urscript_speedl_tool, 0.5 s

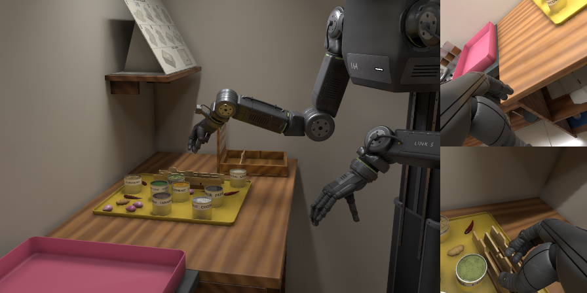R -85 374 1479, -33 93 -14, -37 1 93, 20, tips 12 23 104, 20 56 105, 5 56 105, -8 34 56, -18 33 50. L 267 420 1009, 0 100 0, 100 0 7, 81, tips 13 10 103, 18 -89 104, 3 -90 105, -11 -90 102, -24 -88 86. Base. Camera 521, 0 24 97, 100 0 0

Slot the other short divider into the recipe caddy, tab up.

speedl(in_tool([-0.004, 0.071, 0.028, -0.23, -0.13, 0.67]), a=5) # right
rq_move(192) # right
set_thumb([0.000, 0.000, 0.000]) # right
set_index([0.000, 0.000, 0.000]) # right
set_middle([0.000, 0.000, 0.000]) # right
set_ring([0.000, 0.000, 0.000]) # right
set_little([0.000, 0.000, 0.000]) # right
speedl(in_tool([-0.001, 0.000, 0.000, 0.00, 0.00, 0.00]), a=5) # left
rq_move(0) # left
set_thumb([0.000, 0.000, 0.000]) # left
set_index([0.000, 0.000, 0.000]) # left
set_middle([0.000, 0.000, 0.000]) # left
set_ring([0.000, 0.000, 0.000]) # left
set_little([0.000, 0.000, 0.000]) # left
set_base([0.000, 0.000, 0.000])
